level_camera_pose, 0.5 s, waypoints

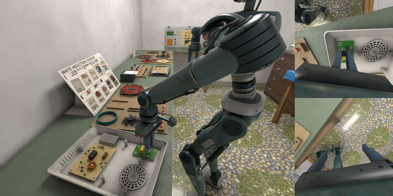R 359 293 1187, 0 100 0, 66 0 75, 110. L 3 440 434, 0 100 -1, -57 0 -82, 15. Base. Camera 1275, 0 47 88, 100 1 0
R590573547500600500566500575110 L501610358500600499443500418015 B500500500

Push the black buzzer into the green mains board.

L501613359500600499443500418008
